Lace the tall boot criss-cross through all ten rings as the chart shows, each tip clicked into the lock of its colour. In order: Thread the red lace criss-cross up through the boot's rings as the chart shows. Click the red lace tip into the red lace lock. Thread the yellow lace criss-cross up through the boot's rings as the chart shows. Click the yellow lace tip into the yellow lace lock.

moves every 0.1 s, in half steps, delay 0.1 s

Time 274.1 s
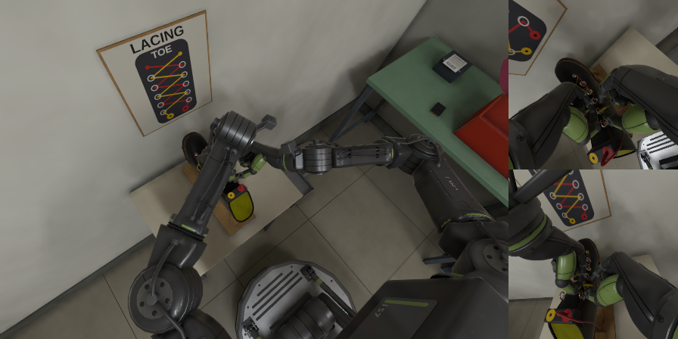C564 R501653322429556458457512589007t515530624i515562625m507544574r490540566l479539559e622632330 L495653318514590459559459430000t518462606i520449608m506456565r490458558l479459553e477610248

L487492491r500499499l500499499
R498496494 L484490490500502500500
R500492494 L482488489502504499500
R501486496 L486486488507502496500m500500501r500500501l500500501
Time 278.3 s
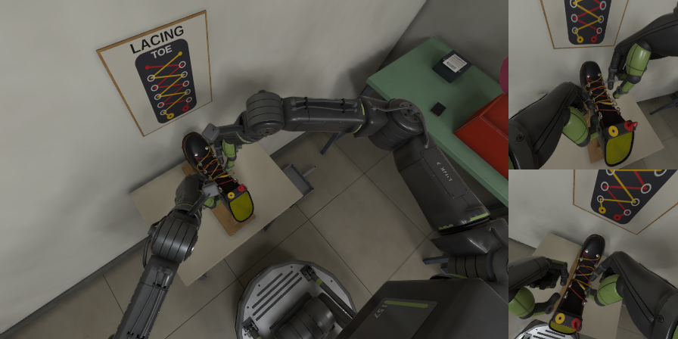C564 R494644322497593462447531579006t515532624i515562625m507544574r490540566l479539559e586602330 L489651308557575534562488422005t517468606i518438608m506457574r490460566l479461560e455634201

R500496500506498498500 L497508490521494487500e504520457
L498504494514496492500
L501500496509498495500
hold
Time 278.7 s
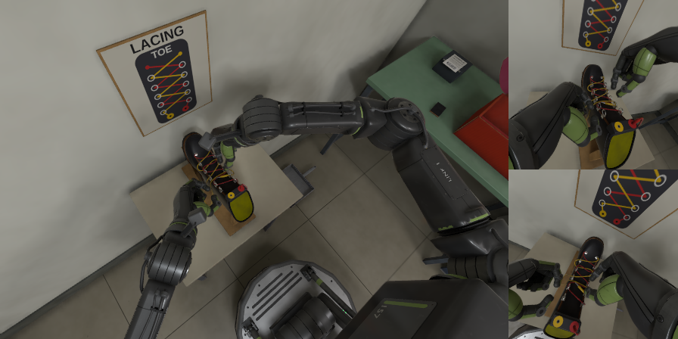C564 R494643323499595468446526580006t515532624i515562625m507544574r490540566l479539559e584601329 L488652306562562548564494423005t517468606i518438608m506457574r490460566l479461560e456638191

hold
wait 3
R504500501 L502498501
hold
hold
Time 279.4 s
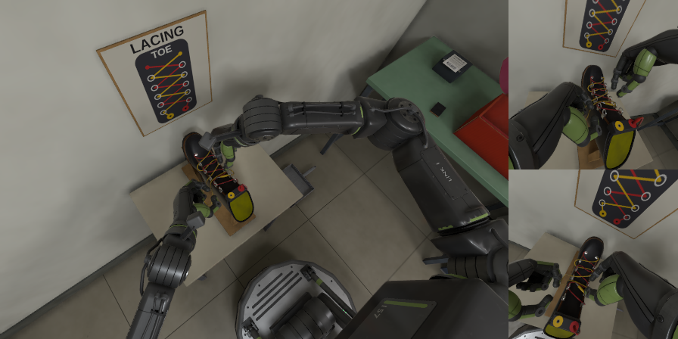C564 R494644323499595468446526580006t515532624i515562625m507544574r490540566l479539559e585601329 L488652306563560549564495424005t517468606i518438608m506457574r490460566l479461560e456639190

hold
Rt500499500i500502501
Rt500490502i499513503
Rt500474502i499528502
Rt500463500i499534499
Rt501467497i501531496
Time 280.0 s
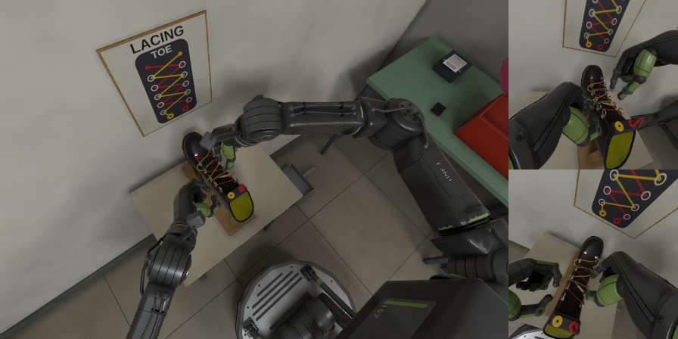C564 R494644323499595468446526580022t515522626i515575628m507544574r490540566l479539559e585601329 L488652306563560549564495424005t517468606i518438608m506457574r490460566l479461560e456639191

Rt500479496i501518496
hold
hold
hold
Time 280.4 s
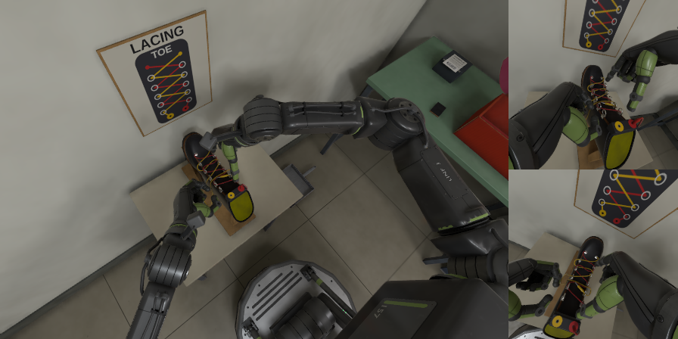C564 R494644323499595468446526580070t515489623i515605624m507544574r490540566l479539559e585601329 L488652306563560549564495424005t517468606i518438608m506457574r490460566l479461560e456639191

Rt500514501i500489502
Rt500517499
Rt500515497i500486500
Rt500511490i500489493
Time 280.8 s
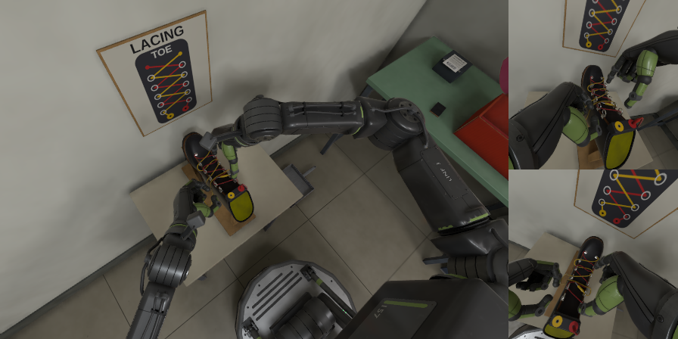C564 R494644323499595468446526580052t515503623i515595626m507544574r490540566l479539559e585601329 L488652306563561549564495424005t517468606i518438608m506457574r490460566l479461560e456639191

Rt501511484i500489488
Rt501510486i501489483
Rt501512491i501490488
Rt501510497i501490494
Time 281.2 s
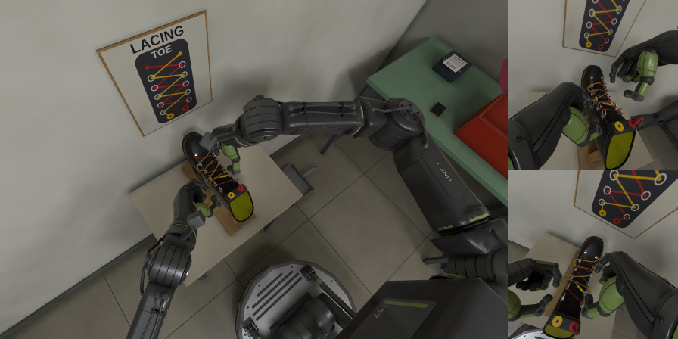C564 R494644323499595468446526580030t516516608i516579611m507544574r490540566l479539559e585601329 L488652306563561549564495424005t517468606i518438608m506457574r490460566l479461560e456639191

Rt501512500i501490499
Rt501508500i502488500
Ri501495500
Rt500503500i500495500
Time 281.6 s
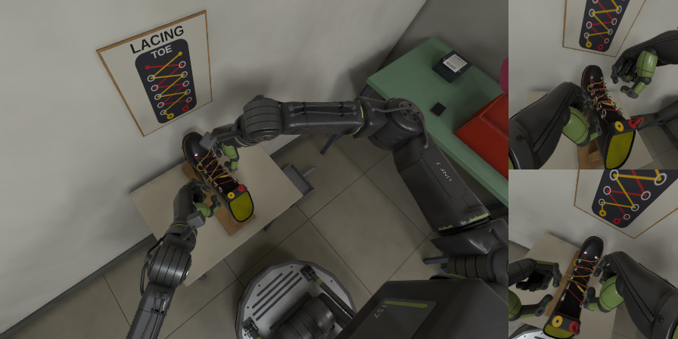C564 R494644323499595468446526580011t517528607i518566608m507544574r490540566l479539559e585601329 L488652306563561549564495424005t517468606i518438608m506457574r490460566l479461560e456639191

Rt499500500i500499500
Rt499496499i500496499m500500499r500500499l500500499
Rt500499500i500498500m499500500r499500500l500500501
Rt501500499i500499499r499500500l500500501
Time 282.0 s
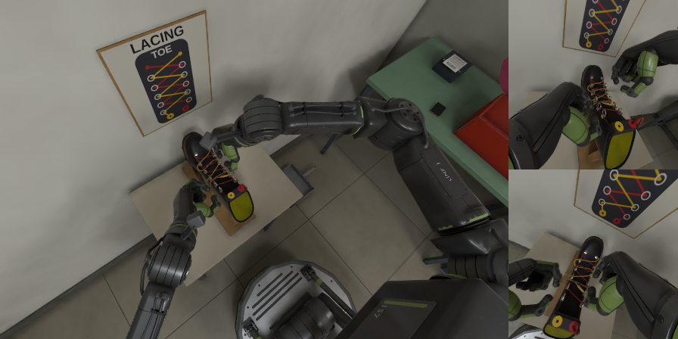C564 R494644323499595468446526580010t517528606i518563607m507544574r490540566l479539559e585601329 L488652306563561549564495424005t517468606i518438608m506457574r490460566l479461560e456639191

Rt501504499i500497499m500500499r500500499l500500499
Rt500501500i500499500m500500501r501500500l500500499
Rt500502499i500497499m500500499r500500499
Rt500502501i500501501m500500501r500500501l500500501
Rt500502500i500498500r499500500
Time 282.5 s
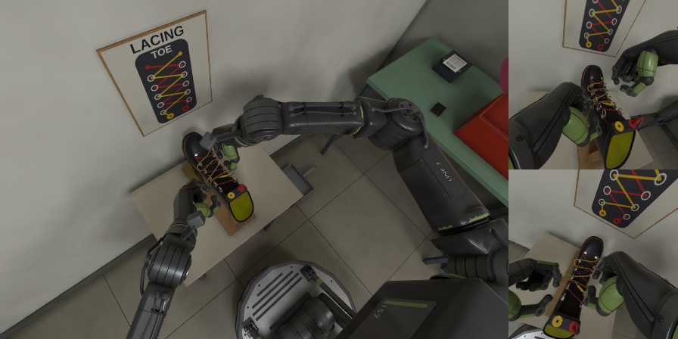C564 R494644323499595468446526580006t517531605i518560607m506543573r490540565l479539559e585601329 L488652306563561549564495424005t517468606i518438608m506457574r490460566l479461560e456639191

Rt500501501i500501501r500500501
hold
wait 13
R503502497502500499500
R503506495503500497500
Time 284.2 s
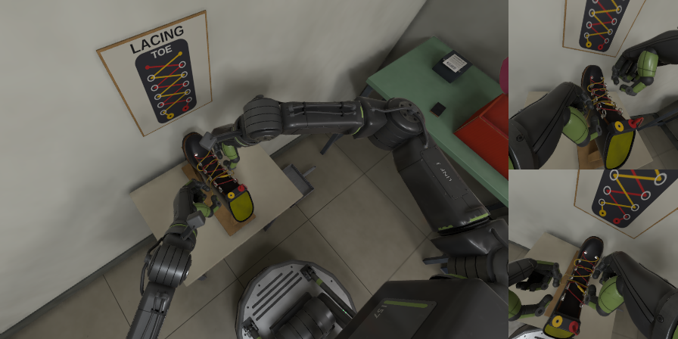C564 R494644323499595468446526580005t517532606i518561608m506543574r490540566l478539560e585601329 L488652306563561549564495424005t517468606i518438608m506457574r490460566l479461560e456639191

R502512493505498494500
R502514493504498493500
R504518493506496492500
R504518493506496492500e486494494
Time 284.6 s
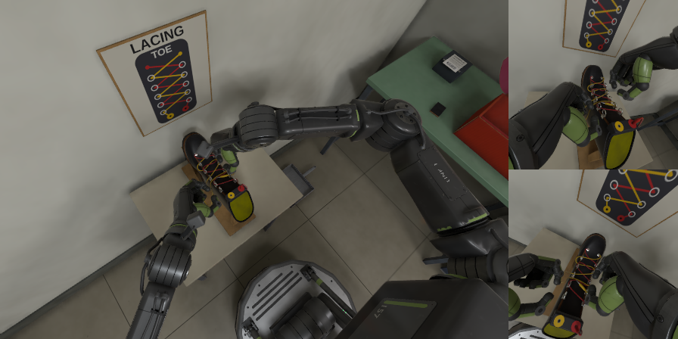C564 R494647321503596471446526580005t517532606i518561608m506543574r490540566l478539560e583601329 L488652306563561549564495424005t517468606i518438608m506457574r490460566l479461560e456639191

R503518491505498490500
R503516491506498492500
R503514491506498492500
R503512495505498494500
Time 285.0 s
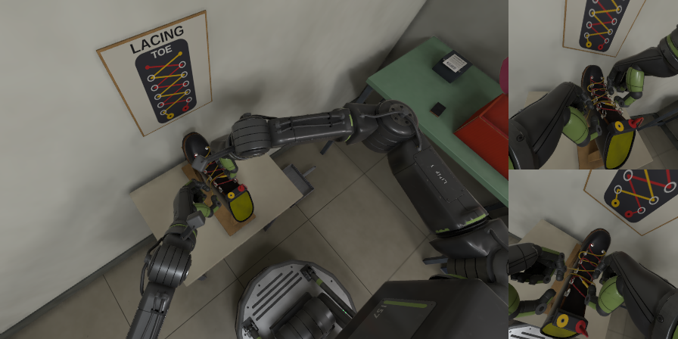C564 R495651320510596475446526580005t517532606i518561608m506543574r490540566l478539560e580601327 L488652306563560549564495424005t517468606i518438608m506457574r490460566l479461560e456639191

R503506497503498497500
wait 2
R502498499
hold
R502500499
R501502498
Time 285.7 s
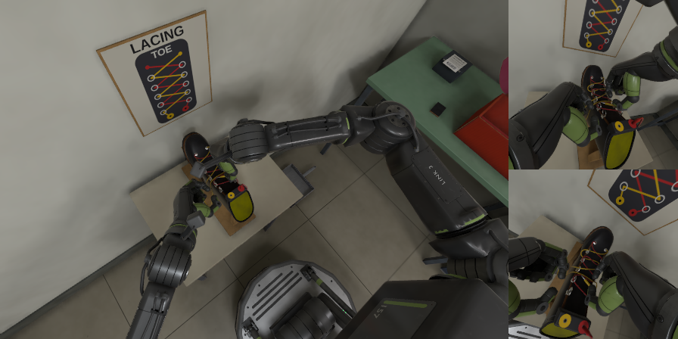C564 R495653319513597477446526580005t517532606i518561608m506543574r490540566l478539560e579601327 L488652306563560549564495424005t517468606i518438608m506457574r490460566l479461560e456639191

R503506497
R505512496
R505512496
R505510494
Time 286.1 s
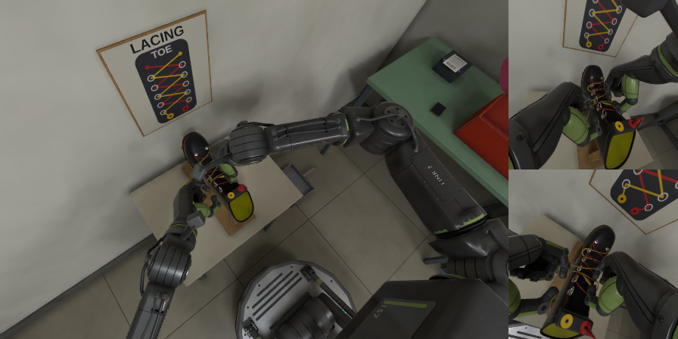C564 R496655319513597477446526580005t517532606i518561608m506543574r490540566l478539560e579602327 L488652306563560549564495424005t517468606i518438608m506457574r490460566l479461560e456639191

R505510496
R505506496
hold
Ri499501501
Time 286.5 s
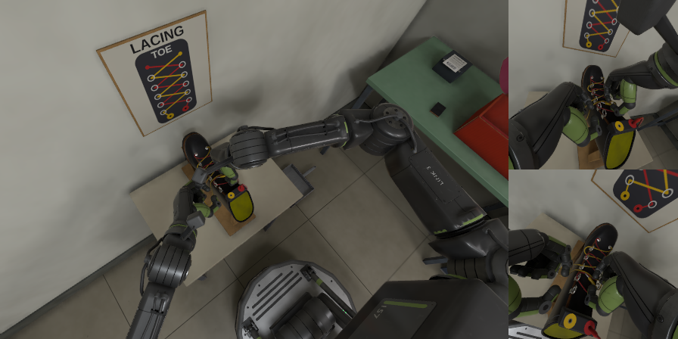C564 R496656318512597478446525580005t517532606i518561607m506543574r490540566l478539560e579603327 L488652306563560549564495424005t517468606i518438608m506457574r490460566l479461560e456639191

hold
hold
hold
Ri499501501
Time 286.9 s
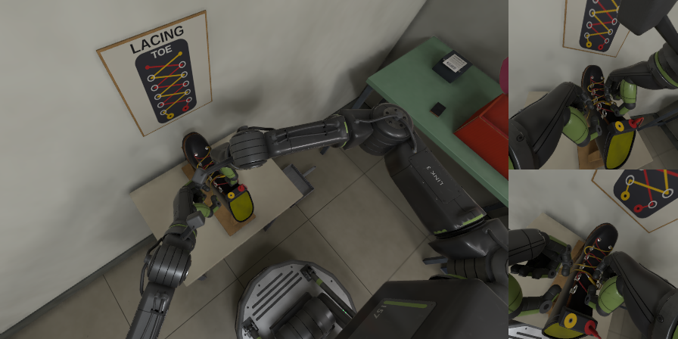C564 R496656318513597478446525580005t517532606i518561607m506543574r490540566l478539560e579603327 L488652306563560549564495424005t517468606i518438608m506457574r490460566l479461560e456639191

hold
hold
hold
hold
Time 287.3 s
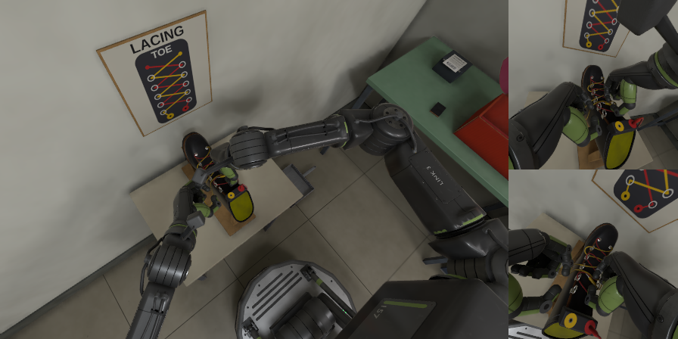C564 R496656318513597478445525580005t517532606i518561607m506543574r490540566l478539560e579603327 L488652306563560549564495424005t517468606i518438608m506457574r490460566l479461560e456639191

Ri499501502
hold
hold
hold
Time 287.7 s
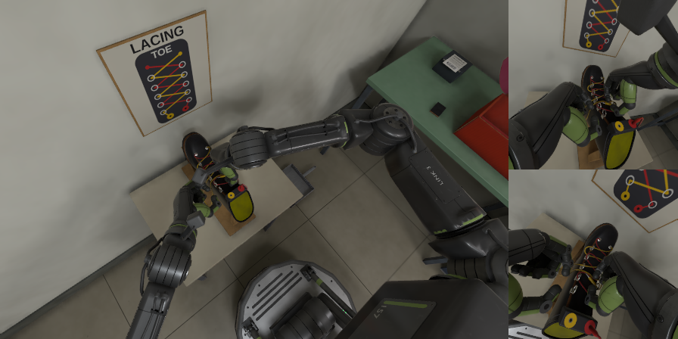C564 R496656318513597478445525580005t517532606i518561608m506543574r490540566l478539560e579603327 L488652306563560549564495424005t517468606i518438608m506457574r490460566l479461560e456639191

R506504498i499502501
hold
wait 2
Rt500502500i499499502
R508502498t500505500i500496501
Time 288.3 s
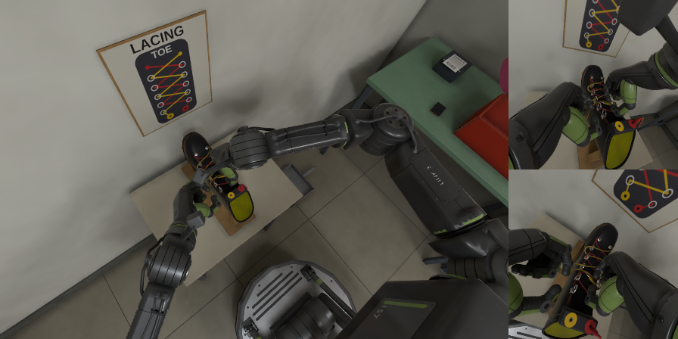C564 R496656318512597478445525580005t517532606i518562607m506543574r490540566l478539560e579603327 L488652306563560549564495424005t517468606i518438608m506457574r490460566l479461560e456639191

Ri500495500
Ri501495500
Ri501495500
Ri501495501 L504498499
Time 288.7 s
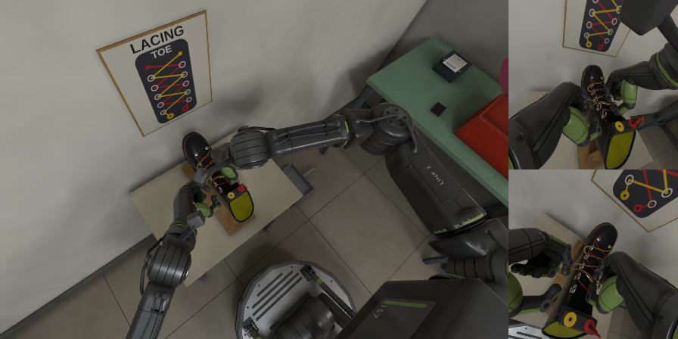C564 R496656318512597478446525580000t518537607i519557607m506543574r490540566l478539560e580603327 L488652306563560549564495424005t517468606i518438608m506457574r490460566l479461560e456639191

Rt500496500i500496501
Ri500498501
Rt500501499i500499500m500500499r500500499l501500499
Rt500505498i500498499m500500497r500500497l501500497
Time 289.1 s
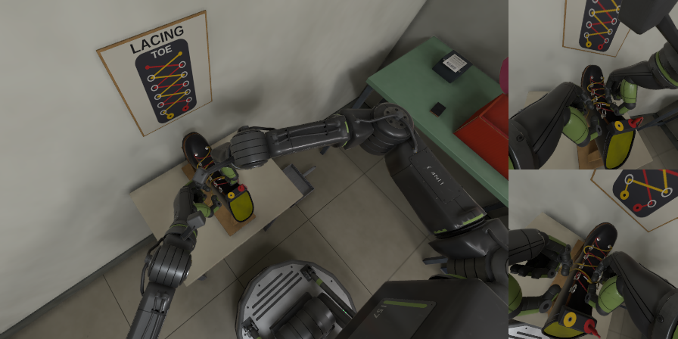C564 R496656318512597478446526580000t518534606i519553607m506543574r490540566l478539560e580603327 L488652306563560549564495424005t517468606i518438608m506457574r490460566l479461560e456639191

hold
Rm500500497r500500497
Rm500500497r500500497l501500498
Rt500504498m500500497l501500498
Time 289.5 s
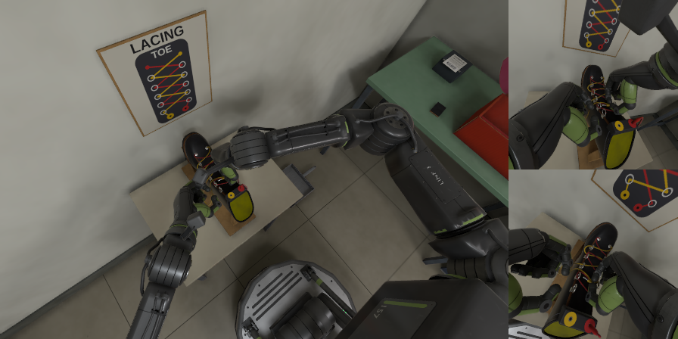C564 R496656318513597478446526580000t518536606i519553607m506544571r490540563l479539557e580603327 L488652306563560549564495424005t517468606i518438608m506457574r490460566l479461560e456639191

Rm500500497r500500497l500500498
Rm500500497l500500498
hold
Rm500500497r500501498l500501498
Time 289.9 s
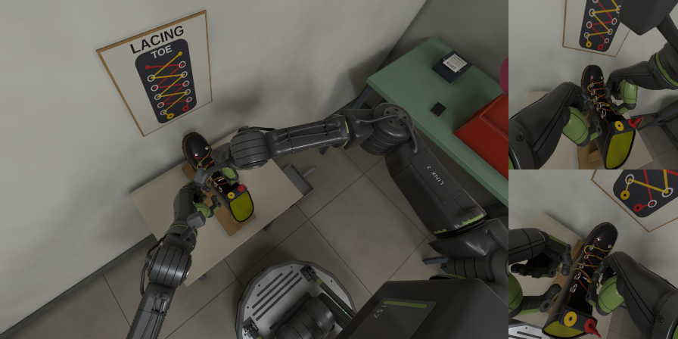C564 R496656318513597478446526580000t518536606i519553607m506544567r490540560l479539554e580603327 L488652306563560549564495424005t517468606i518438608m506457574r490460566l479461560e456639191

hold
hold
R503500497m500501499r500501499l500501499
R501496496
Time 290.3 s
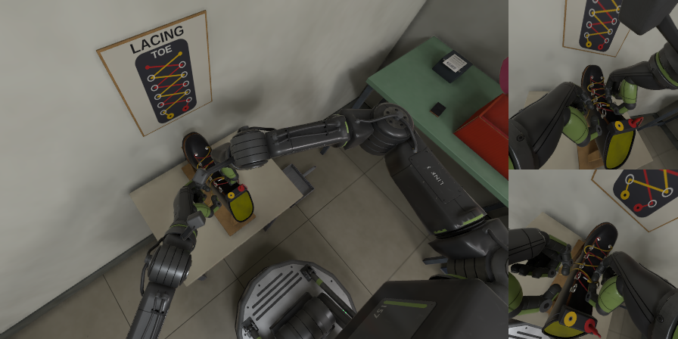C564 R496656318513597478446526580000t518537606i519553607m507544565r490541558l479540553e580603327 L488652306563560549564495424005t517468606i518438608m506457574r490460566l479461560e456639191

R500492494
R500490492r499501499
R500490492t500503499m500500501r499501500
R500490494t500502499m500500502r500501501l501500501
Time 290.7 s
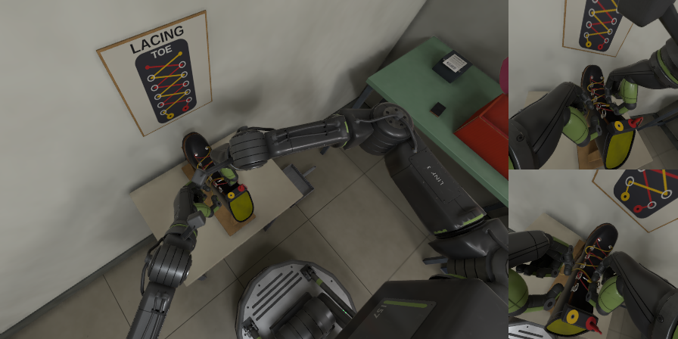C564 R496655317513597477446526580000t518537606i519554607m507545564r490542557l478541552e579602327 L488652306563560549564495424005t517468606i518438608m506457574r490460566l479461560e456639191

Rm500499503r500500502l501499502
hold
Rm500500502r500499502
hold
Rl500500501 L502496499
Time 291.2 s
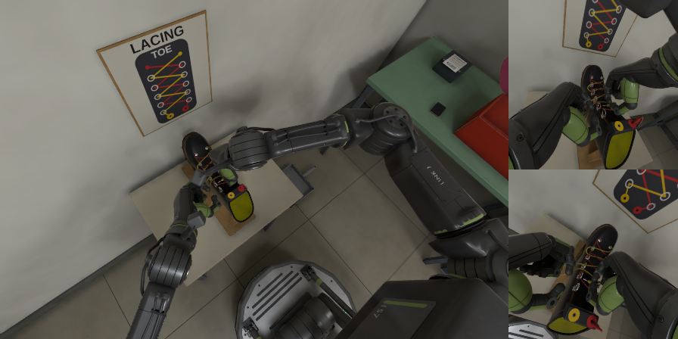C564 R496654316513597477446526580000t517537606i519554608m507544567r490541560l479540554e579602327 L488652306563560549564495424005t517468606i518438608m506457574r490460566l479461560e456639191

Rt500503499 L500494500
Rm500500499r500501499 L500488500
R504496499l500500499 L498482501
R504492499 L496478501499500502500
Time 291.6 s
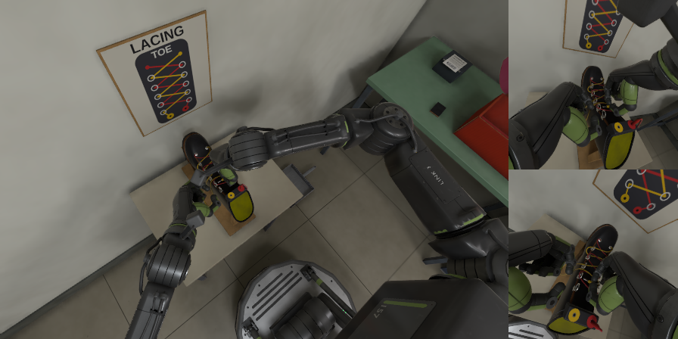C564 R496654316513597477446526580000t517537606i519554608m507544567r490542560l478540555e579602327 L488651306563560549564495424005t517468606i518438608m506457574r490460566l479461560e456639191

R501488498498500499500 L496476501495500506500
R501484496496500493500 L499476502491502511500
R500484494492500488500 L502482506484502517500
R499484496487498483500t501502499i501498499l501501500 L504488507480502523500
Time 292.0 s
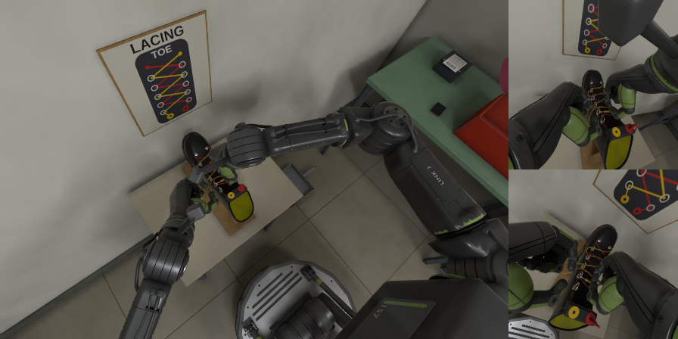C564 R496652315516595475447530579000t517539605i519552607m507544566r490542559l478540554e578601326 L487647306559566545564495423005t517468606i518438608m506457574r490460566l479461560e455636193

R499484498482498476500t501502499i501497499m500500499r500500499l500501499 L509492510476504526500
R499484496481498472500t501503499m500501498r500501498 L509492510475504528500
R499486496482498474500t500504498i500496498m500501498l500501498 L509494510476504530500
R501490498484498480500t500505498i500495498m500501498r500501498 L509494510476504530500
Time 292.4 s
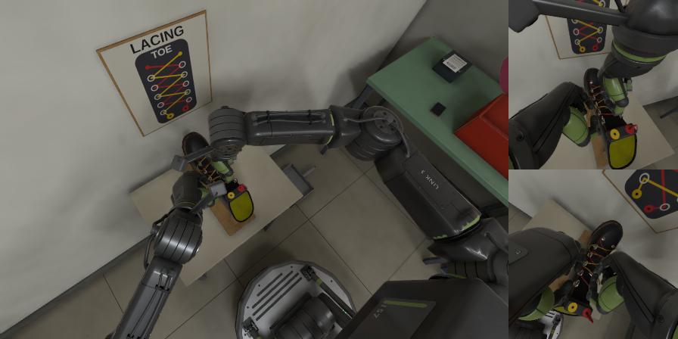C564 R496649314533587463453549573000t518540605i520551607m507545565r490542558l478541553e570600322 L487646308546583531564494423005t517468606i518438608m506457574r490460566l479461560e454630204

R504494499490498486500i501495497m500500498 L509494510477504528500
R506496500493500492500t501503499i501497499m500500497r499501498l500501498 L509494510480502523500
Rt500501500i500499500m500500499r499500500l501500500 L508496506484502517500
Ri499500500m500499502r500499502l501499502
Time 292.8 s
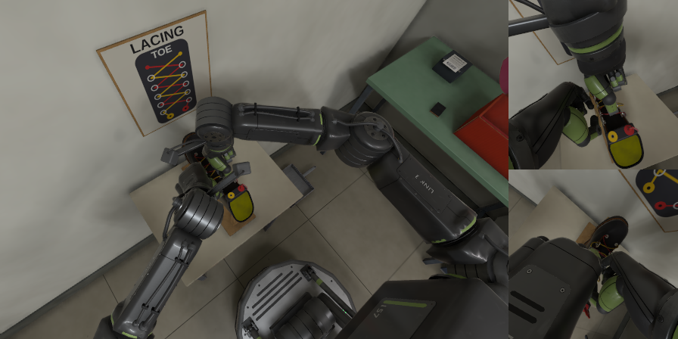C564 R496648314541580457458559569000t518540605i520551607m507545562r490543556l478542551e564599317 L488646309529594516563493423005t517468606i518438608m506457574r490460566l479461560e456623216

Rm500499504 L502498499497500503500
Ri500499499m500499504r500499503l500499503
Rm500500503r500499502
Ri500498499
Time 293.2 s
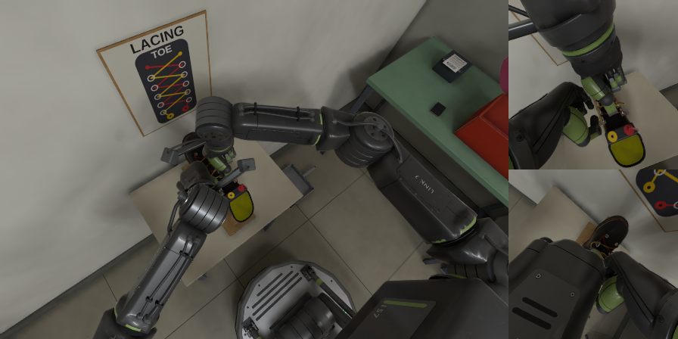C564 R496648314541580457458559569000t517540606i519552607m507544566r490542559l478541554e564599317 L488646309527595513563493423005t517468606i518438608m506457574r490460566l479461560e456621219

hold
Rm500500501
hold
R504498499499500502500r500500501
R504498501497502505500t501498500i500503500m500500502r500500502l501499502
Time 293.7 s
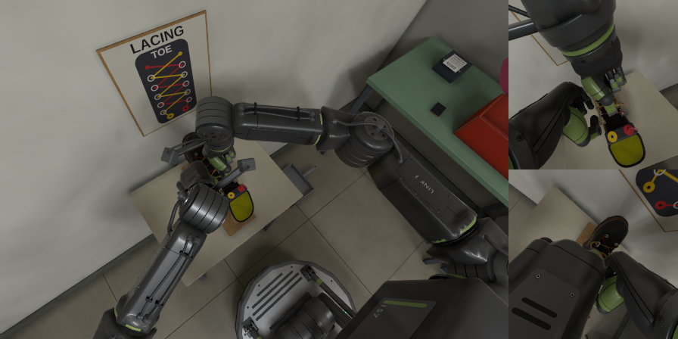C564 R496648314541580457458558569000t517540606i519552607m507544568r490541560l478541554e564599317 L488646309527595513563493423005t517468606i518438608m506457574r490460566l479461560e456621219

R507496504495506510500t500494500i499508500m499501504r500501503l501499504
R511496507493508517500t500493501i499510500r500501503l500500503
R514496511489512524500m500501503r500500502l500500502
R516496512486514529500m500500502r500500502l500500502 L502498501
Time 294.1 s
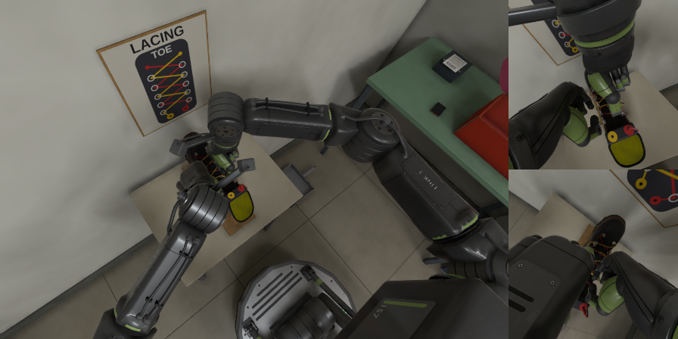C564 R497648315531582452455557569003t517534606i518560607m506545571r490542563l479540558e569601321 L488646309527595513563493423005t517468606i518438608m506457574r490460566l479461560e456621219

R519498513484514530500t500499500r500499501 L504500505499502498500
R519498513485514532500m500499501r500499501 L505502511501504496500
R517500514485514532500m500499501r500499501l500499500 L507504517502506491500
R516502512486514531500 L509506524500508487500
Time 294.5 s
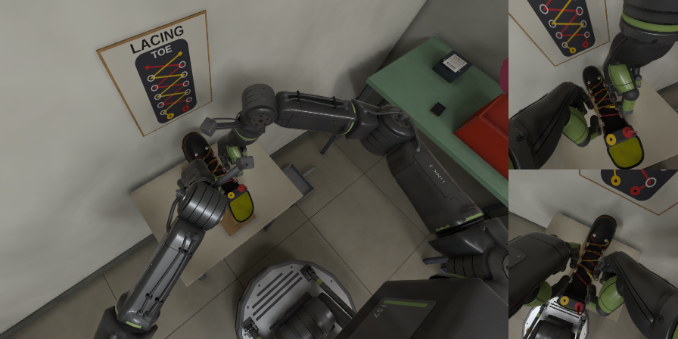C564 R500647317507580440449554567005t517532606i518562607m506544573r490541565l478540559e584607329 L489646311530595513561492421005t517468606i518438608m506457574r490460566l479461560e457622219

R516506510489514533500m500500501r500499501 L509506529500510487500
R516508510490514534500 L511508528497510490500
R516510510491514534500e576536509 L511510524493510496500
R515510508492514536500 L512510519488512502500
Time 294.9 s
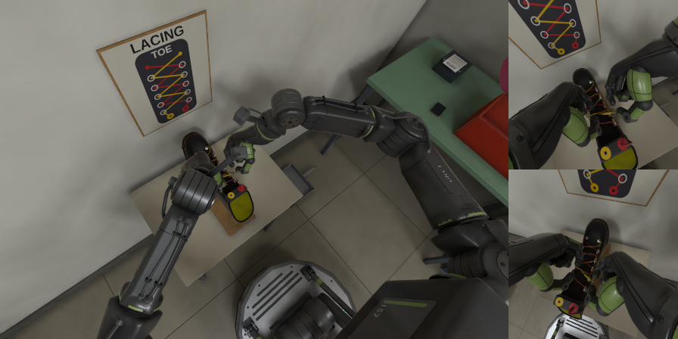C564 R502649320481573434444547568006t517532606i518562607m506544574r490540566l478539559e599615333 L491649317538592509555485417005t517468606i518438608m506457574r490460566l479461560e459623223

R515512508492514536500 L512508513482512510500
R515512508491514534500 L512508507479510515500
R512512507493514533500 L510506505481508514500
R511512507493514533500 L507504502484506511500
